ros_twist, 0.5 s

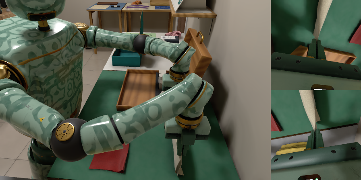R 653 -172 901, 0 -2 -100, 98 21 0, 2. L 610 46 902, 0 -1 -100, -98 -20 0, 2. Base. Camera 624 -548 1360, -23 79 -56, 96 28 -1

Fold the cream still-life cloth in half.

right_twist: {linear: {x: -0.112, y: -0.021, z: -0.130}, angular: {x: 0.00, y: 0.00, z: 0.00}}
right_gripper: {position: 0.002}
left_twist: {linear: {x: -0.111, y: -0.020, z: -0.129}, angular: {x: 0.00, y: 0.00, z: 0.00}}
left_gripper: {position: 0.001}
cmd_vel: {linear: {x: 0.000, y: 0.000}, angular: {z: 0.000}}
